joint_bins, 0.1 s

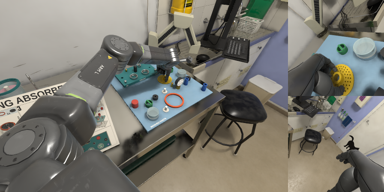R joints 122 66 -61 94 90 -115 28, 366 -387 482, 0 0 -100, 100 0 0, 96, tips 15 -12 123, 21 106 124, 4 106 125, -13 107 122, -28 104 102. L joints 91 34 -120 52 69 -55 81, 655 406 28, 0 0 -100, -68 -73 0, 26, tips 15 -18 125, 15 -74 125, 6 -44 75, -10 -40 66, -21 -39 59. Torso joints 379. Base. Head 41 45. Camera 54 53 551, 53 47 -71, 66 -75 0

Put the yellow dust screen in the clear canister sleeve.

128 128 128 128 128 128 128 255 128 128 128 128 128 128 128 128 128 128 128 128 128 128 128 128 128 128 128 128 128 128 53 128 127 128 128 129 128 128 128 128 128 128 128 128 128 128 128 128 128 128 128 128
